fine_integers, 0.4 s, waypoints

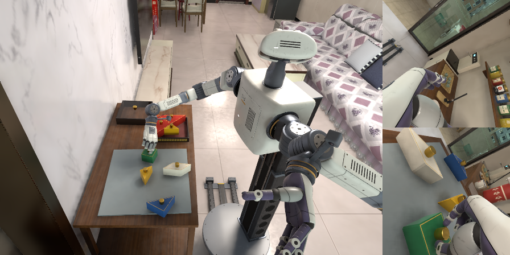R 507 -290 78, 32 6 -94, -1 100 6, 17, tips 15 25 124, 15 69 125, 6 44 74, -10 40 66, -21 39 59. L 400 528 636, 99 11 -7, 13 -92 36, 96, tips 15 12 123, 21 -106 124, 4 -106 125, -13 -107 122, -28 -104 102. Base. Camera 611 708 1048, -25 -73 -63, -96 29 5
50672,-28953,7762,-53,28118,845,1667,1516,2459,12443,1534,6871,12534,649,4382,7406,-992,4030,6568,-2113,3940,5932,40011,52791,63562,21210,5183,20122,9600,1502,1196,12309,2112,-10564,12424,395,-10618,12530,-1256,-10691,12154,-2815,-10438,10222,0,0,0

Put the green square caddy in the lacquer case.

50660,-28877,7640,-65,28115,838,678,1494,3148,12449,1541,6094,12540,646,4317,7357,-999,4052,6567,-2124,3955,5920,40003,52786,63562,21209,5181,20123,9600,1501,1196,12309,2112,-10563,12424,394,-10617,12530,-1257,-10692,12153,-2815,-10437,10222,-1,1,5
